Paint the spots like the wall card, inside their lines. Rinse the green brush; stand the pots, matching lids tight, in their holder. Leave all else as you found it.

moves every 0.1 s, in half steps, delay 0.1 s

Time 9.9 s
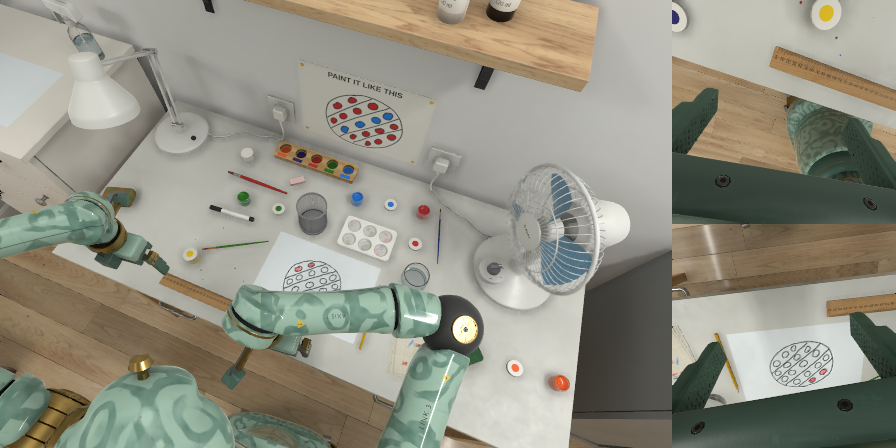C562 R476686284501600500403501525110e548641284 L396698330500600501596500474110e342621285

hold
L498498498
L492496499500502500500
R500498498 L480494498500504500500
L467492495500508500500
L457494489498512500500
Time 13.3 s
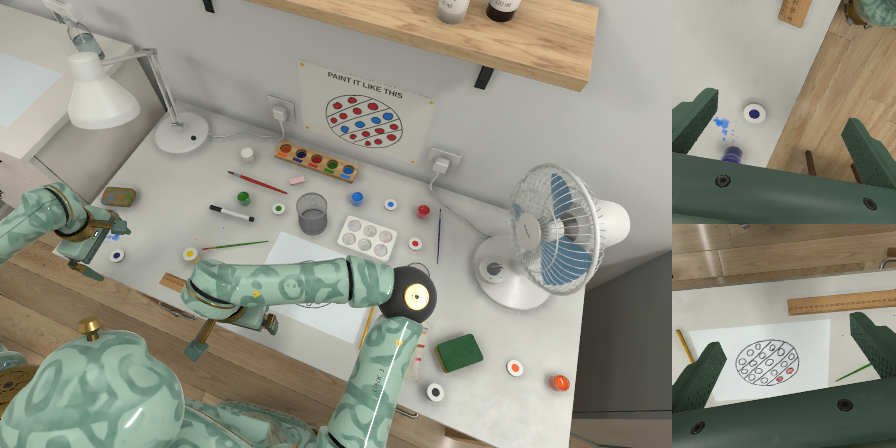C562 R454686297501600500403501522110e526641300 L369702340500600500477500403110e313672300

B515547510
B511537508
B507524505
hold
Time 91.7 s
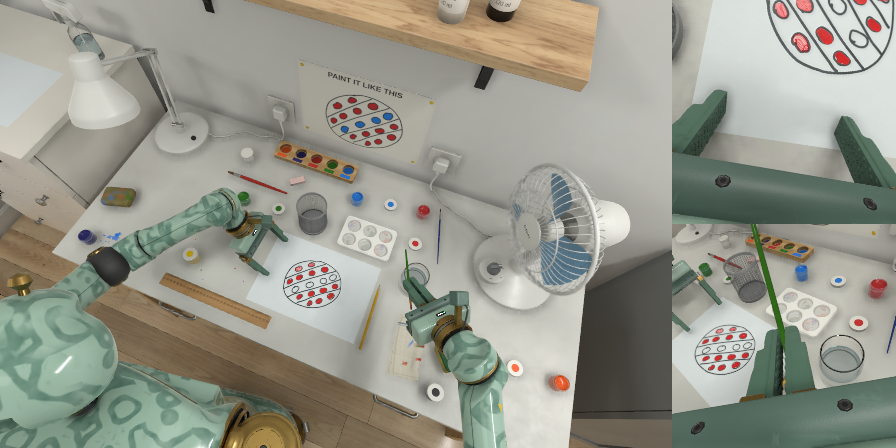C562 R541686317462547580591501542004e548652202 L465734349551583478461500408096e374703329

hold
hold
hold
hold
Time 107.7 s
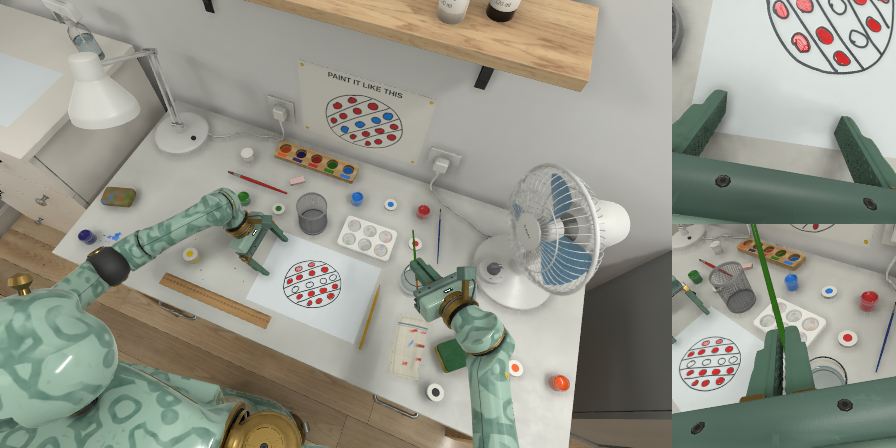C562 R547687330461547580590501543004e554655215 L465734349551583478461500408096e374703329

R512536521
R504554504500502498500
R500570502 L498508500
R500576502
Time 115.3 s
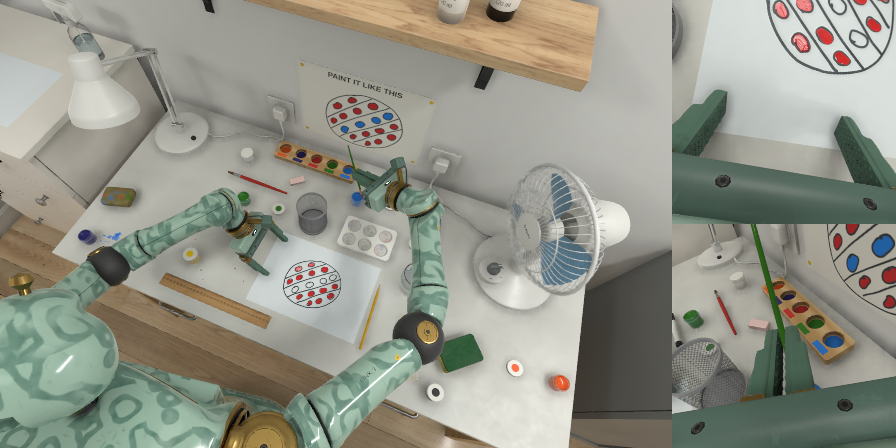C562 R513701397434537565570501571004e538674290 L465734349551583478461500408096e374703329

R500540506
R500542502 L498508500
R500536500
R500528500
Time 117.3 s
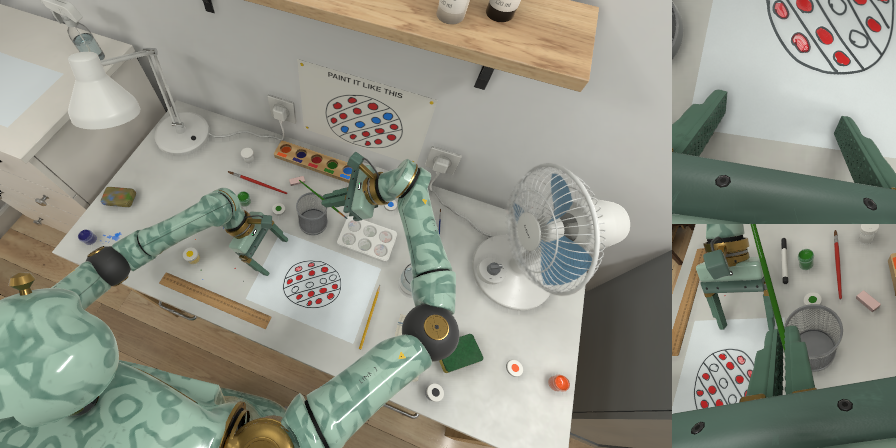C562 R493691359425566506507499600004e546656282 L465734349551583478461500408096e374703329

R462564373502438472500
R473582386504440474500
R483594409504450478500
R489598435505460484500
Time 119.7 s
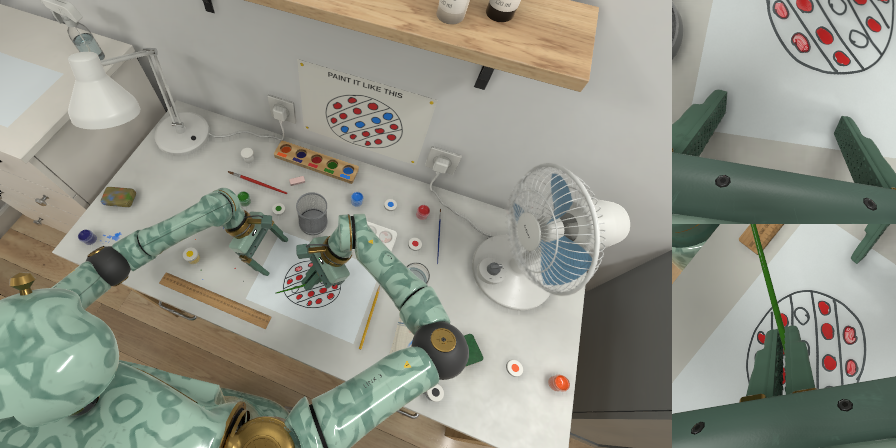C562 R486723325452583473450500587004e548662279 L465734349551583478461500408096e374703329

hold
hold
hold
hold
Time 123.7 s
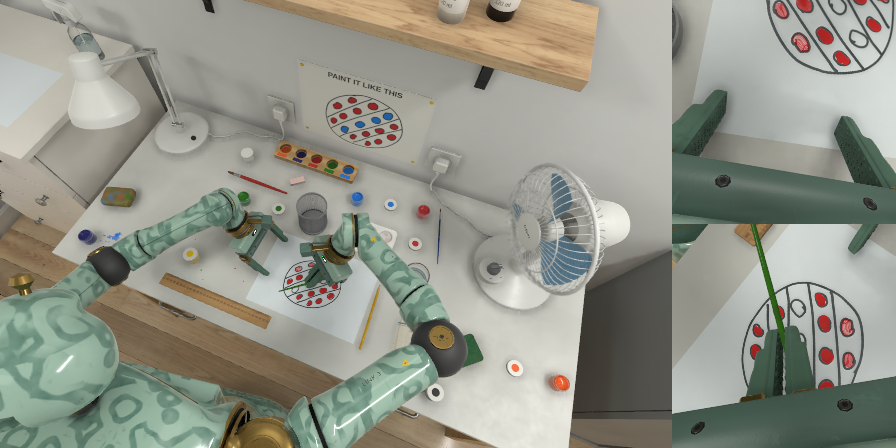C562 R488725326452583473451500587004e548661279 L465734349551583478461500408096e374703329

R493498493
R492494495
R488490495
R469492492
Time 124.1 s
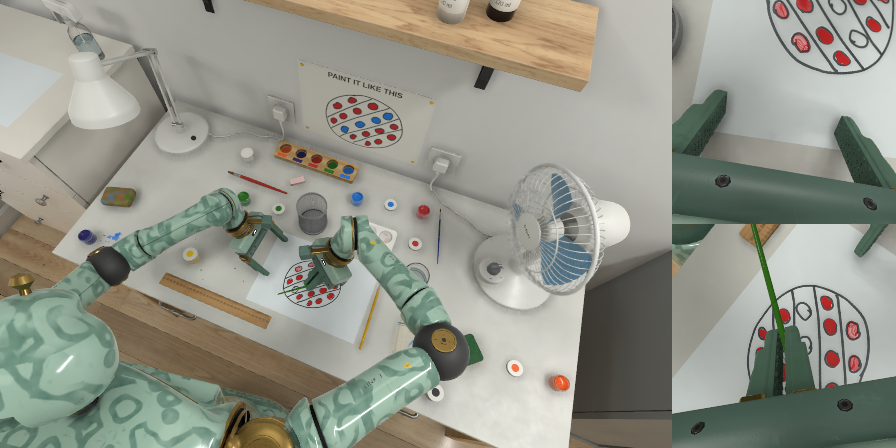C562 R486724325452583473450500587004e548661278 L465734349551583478461500408096e374703329

R453496490
R465500491
hold
R500500500
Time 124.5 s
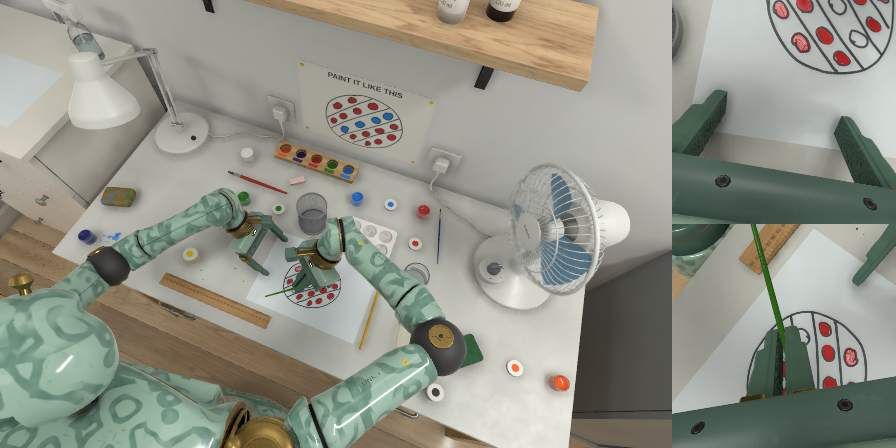C562 R479723323452584473450500587004e547661280 L465734349551583478461500408096e374703329

hold
hold
hold
hold
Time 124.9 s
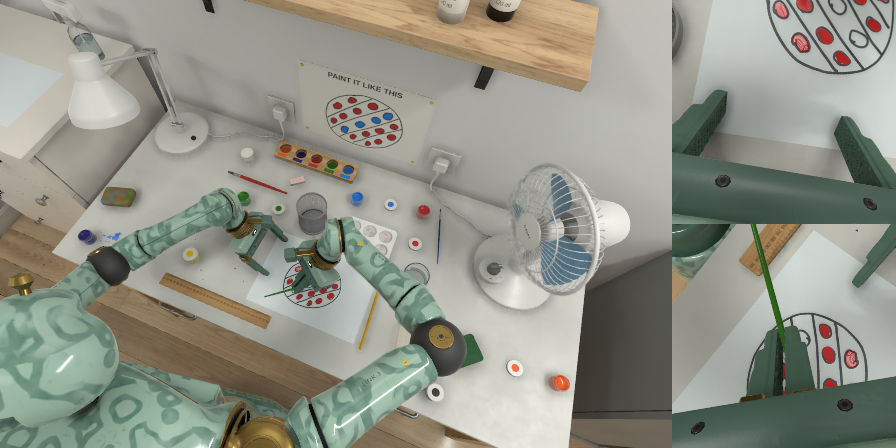C562 R479723323452583473450500587004e547661280 L465734349551583478461500408096e374703329

hold
hold
hold
hold
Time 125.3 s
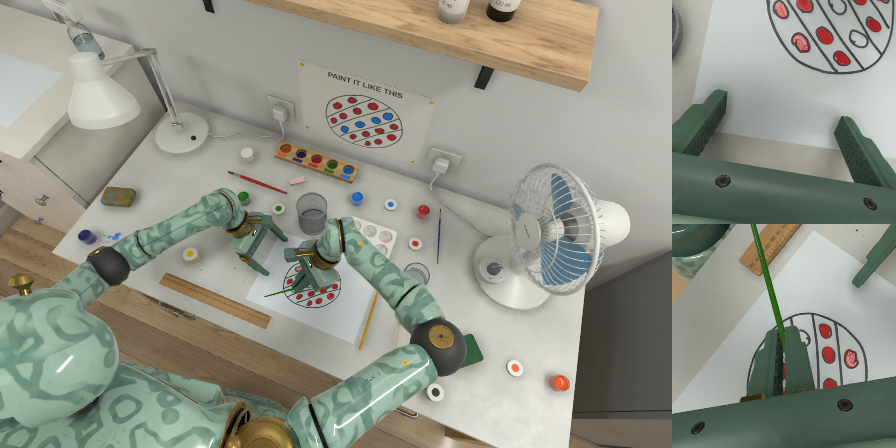C562 R479723323452583473450500587004e547661280 L465734349551583478461500408096e374703329

hold
R502506502
R502510502
R502508498
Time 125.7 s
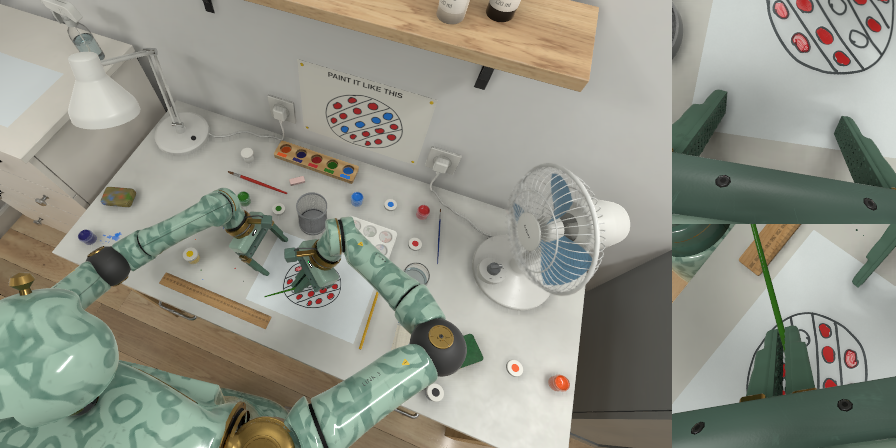C562 R480724323452583473451500587004e547662280 L465734349551583478461500408096e374703329

R502502496
R498500496
R494500500
R494500504
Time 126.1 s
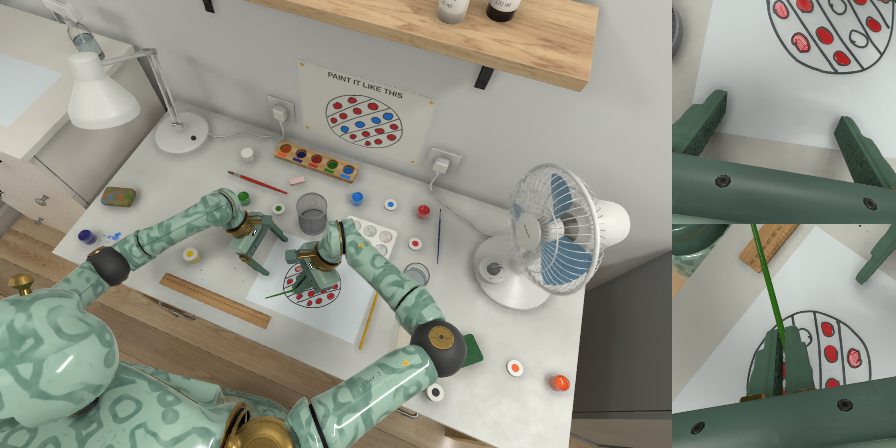C562 R479725323452583473450500587004e547662280 L465734349551583478461500408096e374703329

R497498508
R503498508
R508500505
R510500499
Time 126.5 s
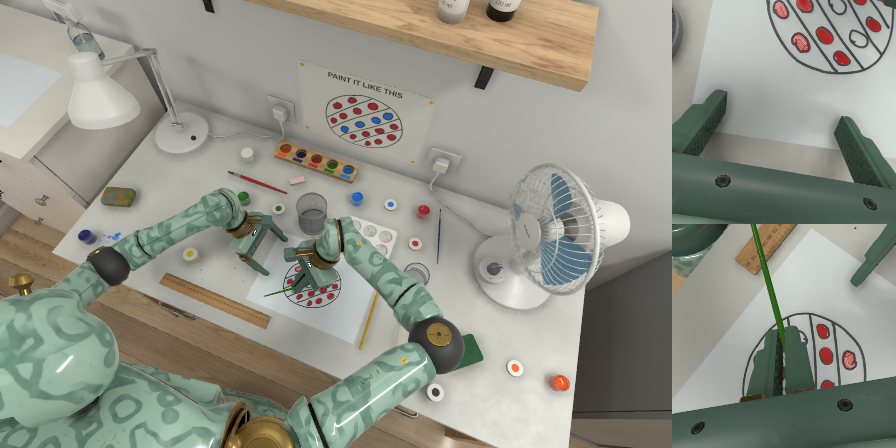C562 R479725324452583473450500587004e547662281 L465734349551583478461500408096e374703329

R509500493
R505500492
R499500492
R493500493
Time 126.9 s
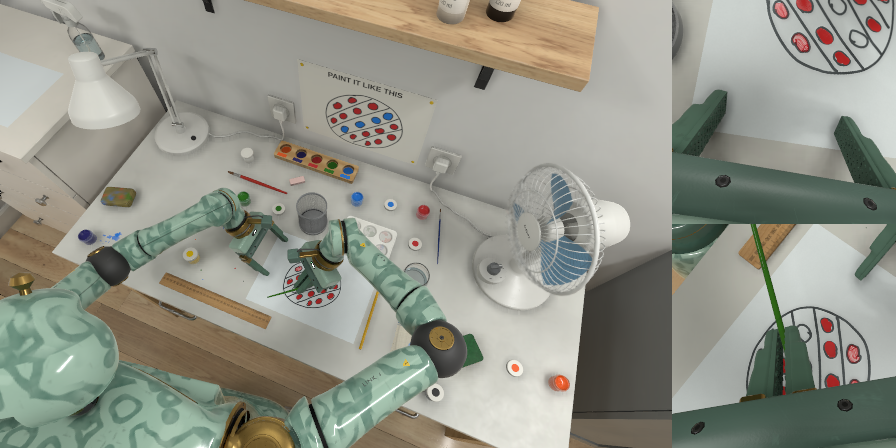C562 R481725323452583473451500587004e548662279 L465734349551583478461500408096e374703329

R490500497
R490500501
R490500503
R493500507
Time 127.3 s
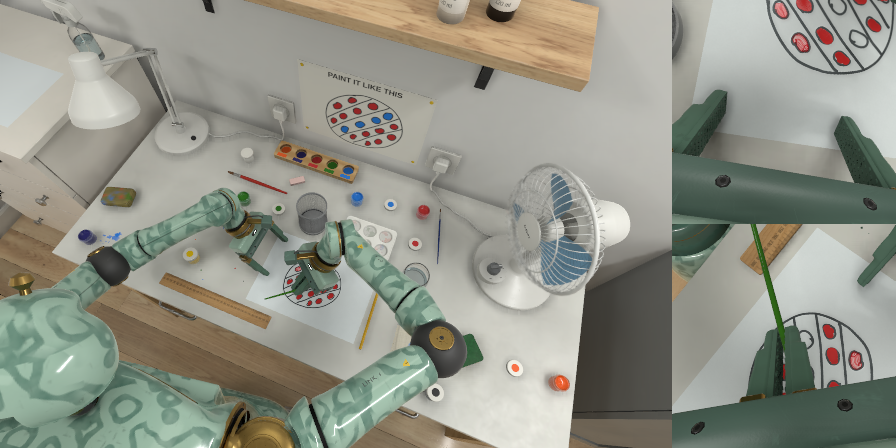C562 R479725322452583473450500587004e547662280 L465734349551583478461500408096e374703329

R495500508
R501500508
R505500508
R508498505
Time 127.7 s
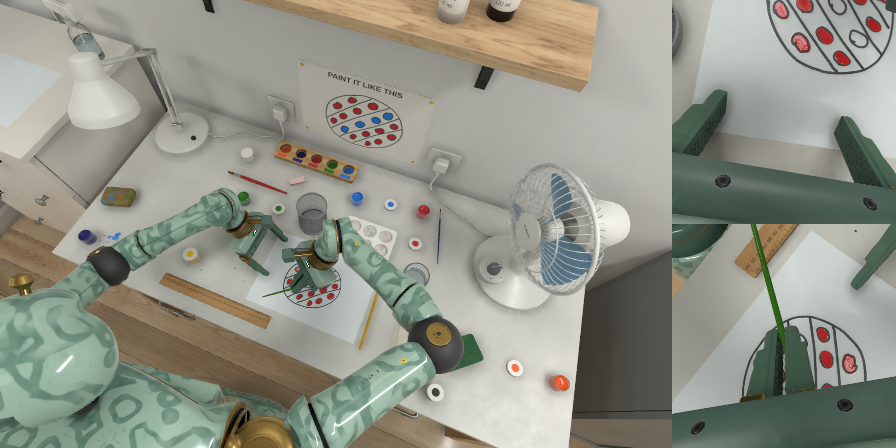C562 R478725324452583473450500587004e547662281 L465734349551583478461500408096e374703329

R510498503
R510500501
R508500499
R508500495
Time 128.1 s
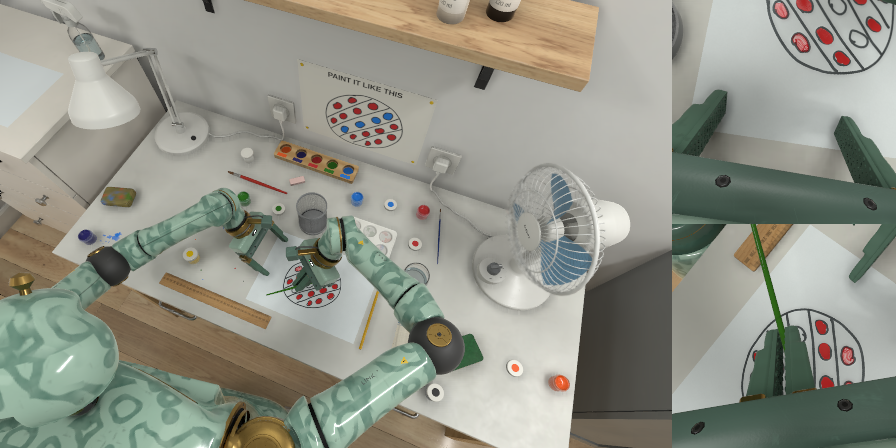C562 R480725324452583473450500587004e547662281 L465734349551583478461500408096e374703329

R503500492
R499500490
R495500492
R494494496
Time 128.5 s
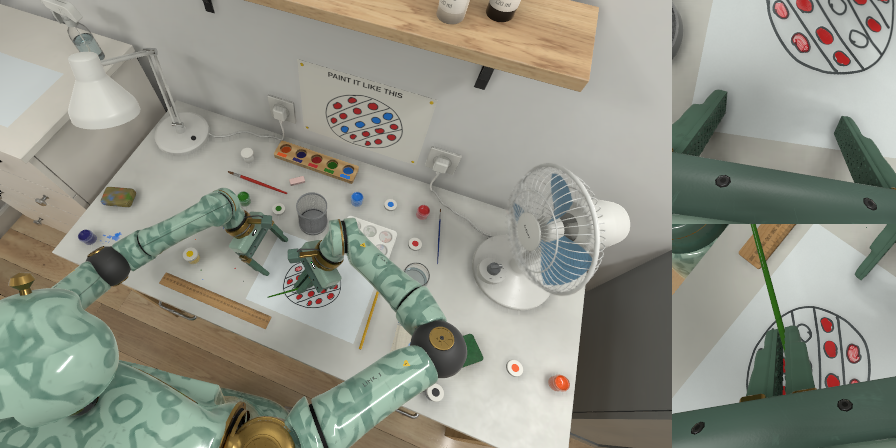C562 R481725323452583473451500587004e548662279 L465734349551583478461500408096e374703329

R492484501500502500500
R495450512498512504500
R500422528495528512500
R506436552492546521500
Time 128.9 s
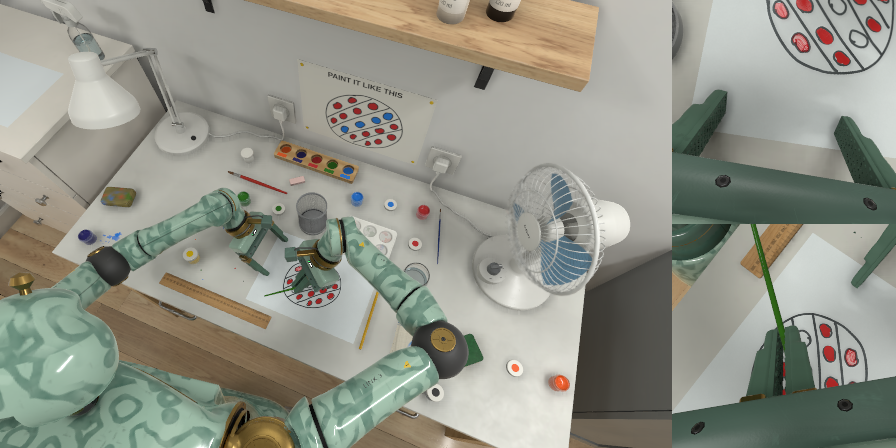C562 R480717324449582475456500590004e549660277 L465734349551583478461500408096e374703329

R514464575492560529500e510510479
R523478592495566533500
R536476603499568532500
R553476610505570532500
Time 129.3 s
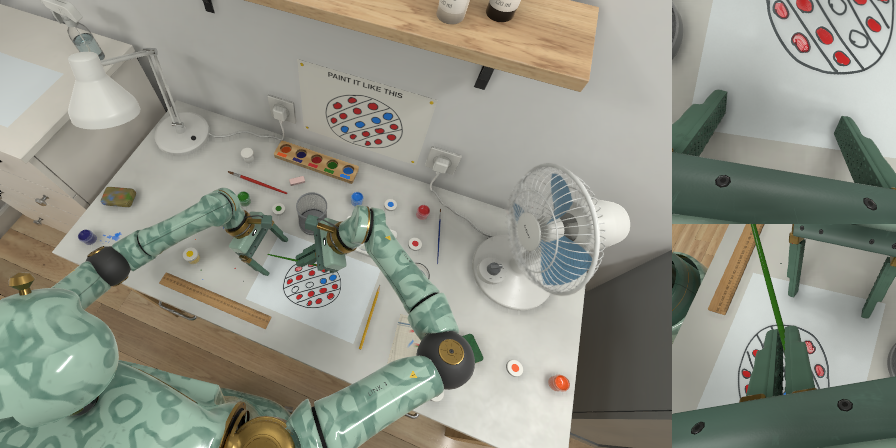C562 R482709338429571494492500600004e550662275 L465734349551583478461500408096e374703329

R565474613509568531500
R579474612510566529500
R587474609512562525500
R595474605516560523500
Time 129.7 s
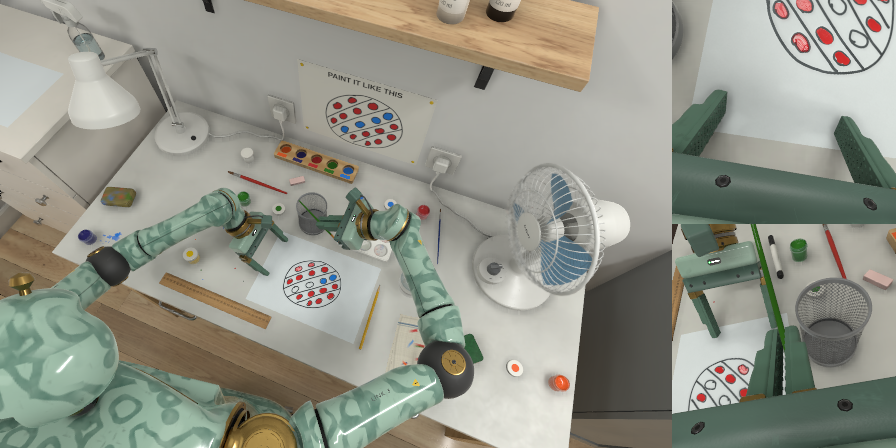C562 R497703365423550539545501589004e551669272 L465734349551583478461500408096e374703329

R594476593516556521500e498514500
R563486555511536513500
R524496520
R504500504 L498508500
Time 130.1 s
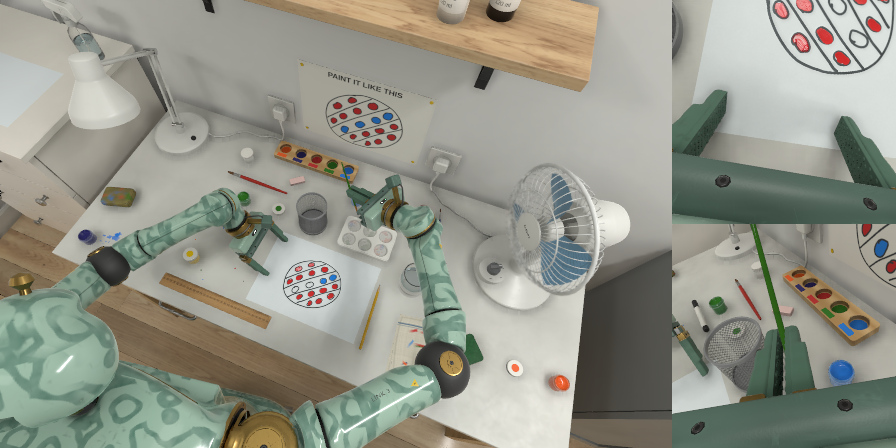C562 R512699381434537565570501571004e550671272 L465734349551583478461500408096e374703329

hold
R500500506
R501502538 L498510500
R502504572
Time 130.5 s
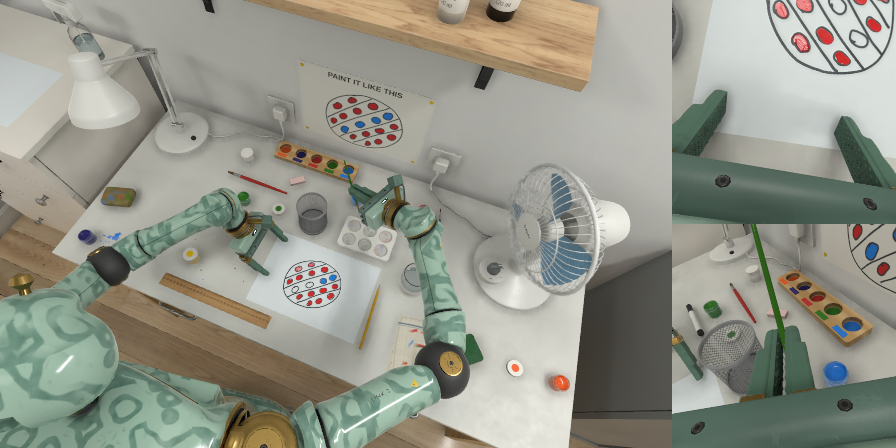C562 R513699382434537566571501571004e549671275 L465734349551584478461500408096e374703329

R501510582
R502518570
R501526542
R499532518
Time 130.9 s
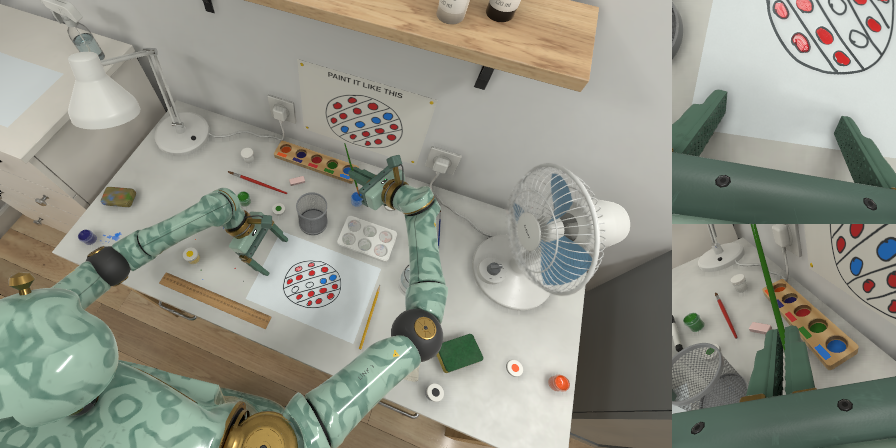C562 R513702397434537565570501571004e538673290 L465734349551583478461500408096e374703329

R500538504
R500542500
R500536500 L498508500
R500528500
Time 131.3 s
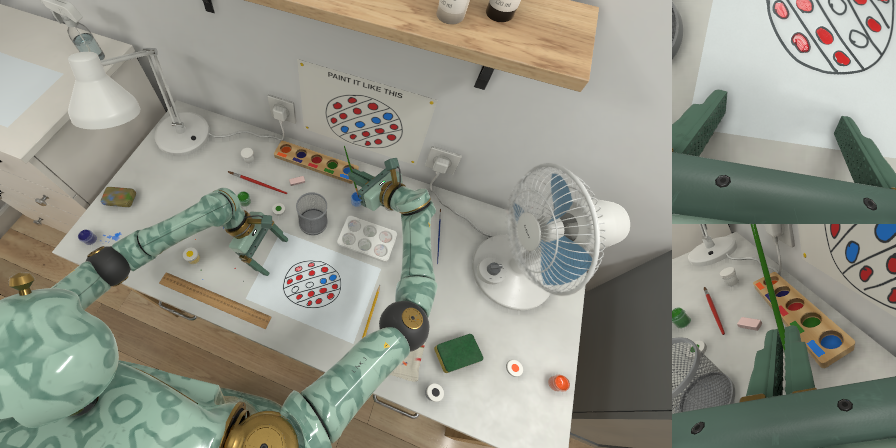C562 R513709398434537566571500571004e536677292 L465734349551583478461500408096e374703329

R500516500
hold
hold
R500498500 L498510500
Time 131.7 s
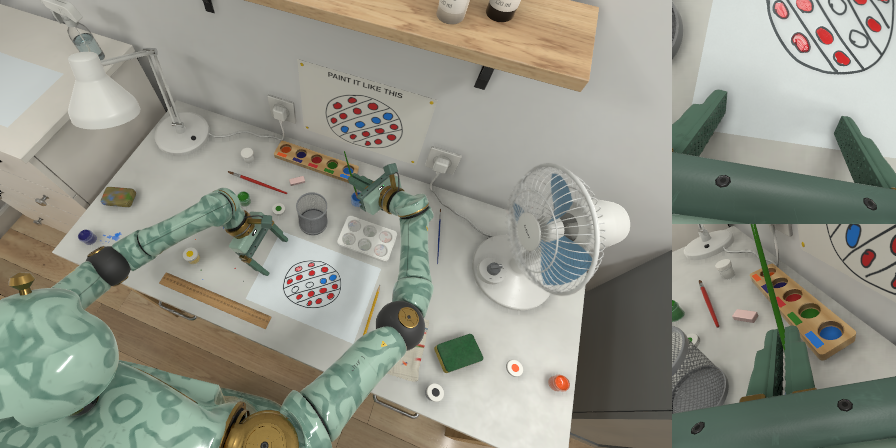C562 R513713398434537566571500571004e535679292 L465734349551583478461500408096e374703329

R500488500
R500474500
R498448498
R491426491498494498500
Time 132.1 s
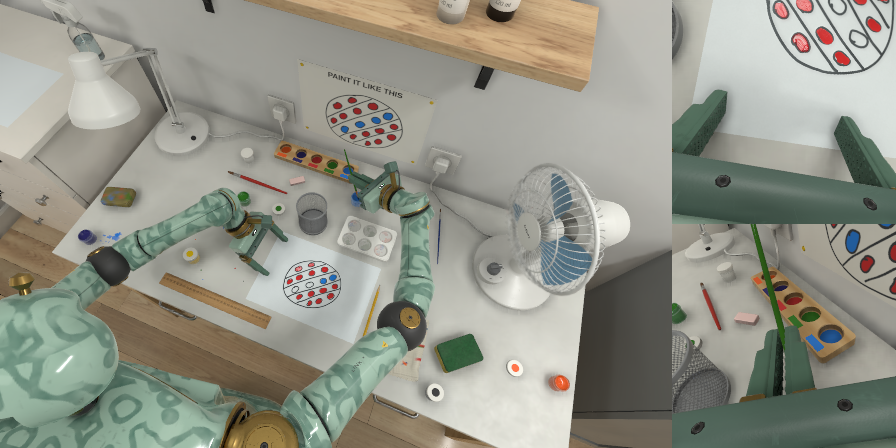C562 R513709398434537566571501571004e537676291 L465734349551583478461500408096e374703329

R471416464493476491500
R447420436489458485500
R431442409486448481500
R421468392486442477500e515444485
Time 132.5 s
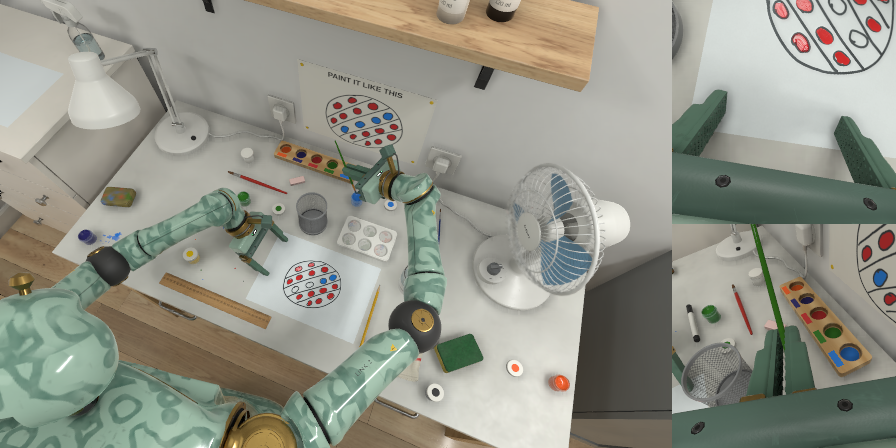C562 R505692389426546549555499584004e541664288 L465734349551583478461500408096e374703329

R418488382488442475500
R422502378490444475500
R426512375492444477500
R432520375494446476500
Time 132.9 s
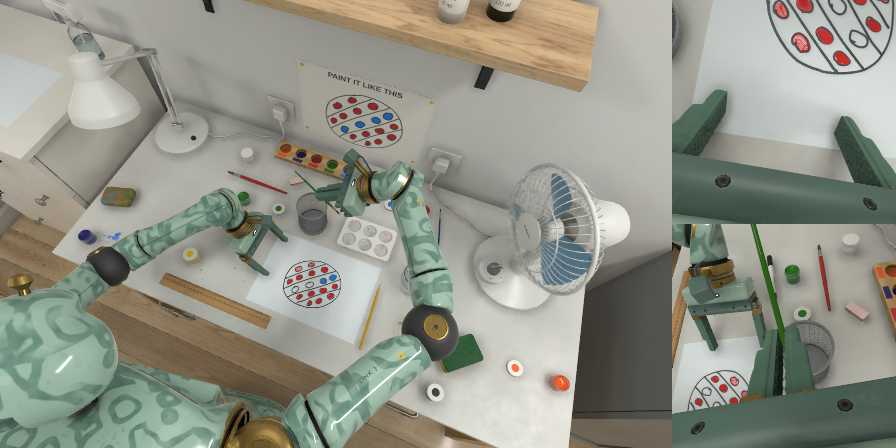C562 R488690363423563514517499599004e545656283 L465734349551583478461500408096e374703329

R438532377498446476500
R442544378500446476500e505486490
R451564388504448476500e502492496
R460580399504450478500
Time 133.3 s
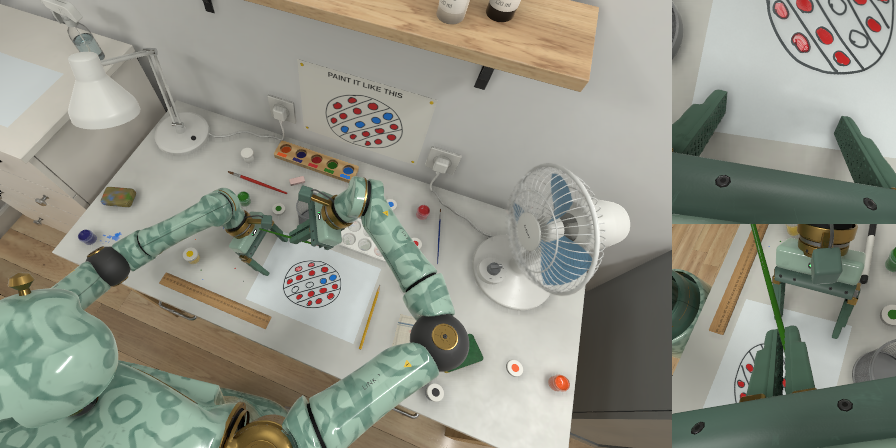C562 R476698337436576486479499598004e547654281 L465734349551583478461500408096e374703329

R471590418505456482500
R481590439505468488500
R491582465504482494500
R497568484502492496500
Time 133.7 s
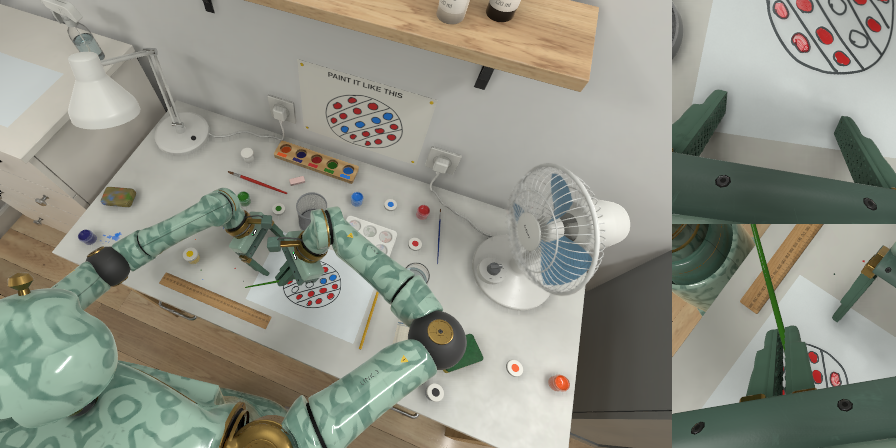C562 R471716321451583474452500588004e546659282 L465734349551583478461500408096e374703329

R500538496
R500512500
hold
L498508500
